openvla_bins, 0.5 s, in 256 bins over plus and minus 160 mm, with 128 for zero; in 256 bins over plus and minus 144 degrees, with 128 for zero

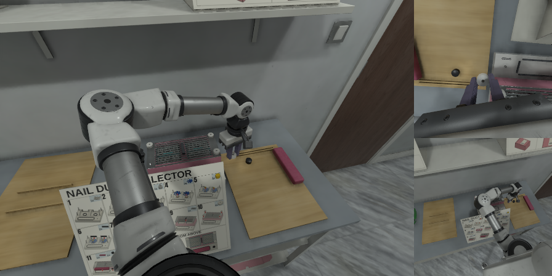R 101 62 717, 0 72 69, -86 35 -36, 26. Base. Camera 673, 0 -72 -70

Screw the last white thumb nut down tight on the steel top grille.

73 124 123 128 114 115 35 128 128 128
